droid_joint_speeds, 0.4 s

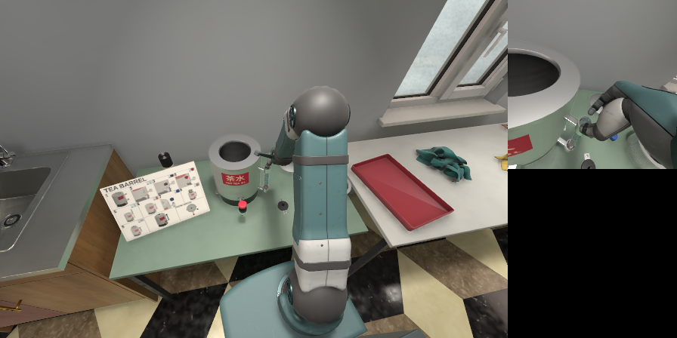R joints 16 33 118 -13 30, 603 -121 300, 21 25 -94, 78 -63 0, 11, tips 15 28 124, 15 65 125, 6 43 72. Torso joints 832. Base. Camera 14 148 990, 63 -21 -75, -32 -95 0

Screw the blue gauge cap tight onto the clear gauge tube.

[0.03, -0.04, 0.02, 0.02, -0.02, 0.71, -0.001, -0.034, 0.002, 0.001, 0.034, 0.001, 0.000, 0.000, 0.000, 0.000, 0.000, 0.000, 0.000]
